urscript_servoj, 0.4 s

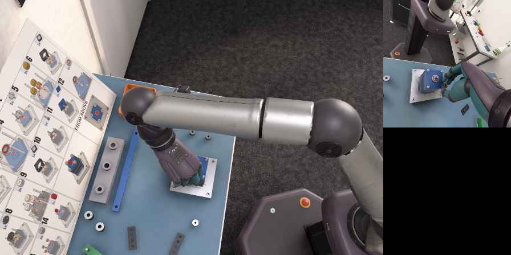R joints 39 48 14 56 7 109 -150, 492 -234 108, 0 0 -100, -57 82 0, 16, tips 15 31 124, 23 62 125, 6 63 125, -10 40 66, -21 39 60. Torso joints 609. Base. Camera 584 14 925, -15 -40 -91, -97 24 6
servoj([0.6812, 0.8450, 0.2515, 0.9789, 0.1170, 1.9057, -2.6264])
rq_move(212)
set_thumb([0.015, 0.031, 0.124])
set_index([0.023, 0.062, 0.125])
set_middle([0.006, 0.063, 0.125])
set_ring([-0.010, 0.040, 0.066])
set_little([-0.021, 0.039, 0.060])
set_torso([0.609])
set_base([0.000, 0.000, 0.0000])

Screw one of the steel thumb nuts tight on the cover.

servoj([0.6802, 0.8462, 0.2513, 0.9778, 0.1156, 1.9066, -2.6260])
rq_move(239)
set_thumb([0.015, 0.036, 0.124])
set_index([0.023, 0.057, 0.125])
set_middle([0.006, 0.058, 0.125])
set_little([-0.022, 0.039, 0.059])
set_base([0.000, 0.000, 0.0001])
